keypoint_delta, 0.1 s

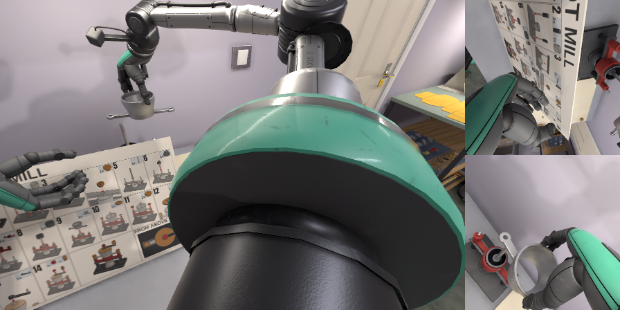R -264 251 576, 2 100 1, -75 1 66, 84, tips 15 -2 124, 24 96 126, 6 97 125, -10 43 56, -22 41 51. L -301 282 303, 53 17 83, 4 -98 18, 30, tips 15 -24 124, 21 -69 126, 4 -69 125, -12 -70 122, -28 -72 109. Base. Head -73 38. Camera 565, 3 62 78, 100 -4 0

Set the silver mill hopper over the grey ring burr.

R458495492493502521502500485t501532499i499484502m500484499r500500500l500500500 L500500500500495500499504499t500500500i500501500m500500500l500500500 B500500500
